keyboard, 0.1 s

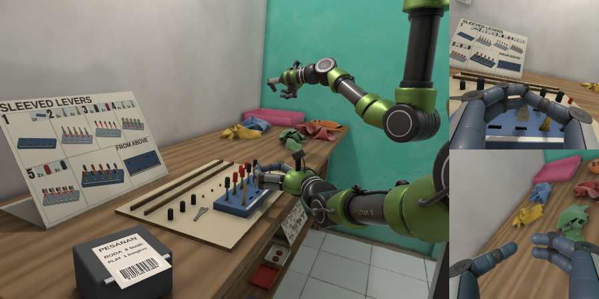R 217 103 1259, -31 50 81, 93 32 16, 19, tips 0 -18 130, 12 18 130, -12 17 131. L 96 266 773, -82 -3 57, 57 -14 81, 0, tips 0 9 129, 12 -7 131, -12 -8 132. Base. Camera 364, 1 27 96, 100 -4 0

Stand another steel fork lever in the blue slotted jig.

R> x1 L> d1 f3 q3
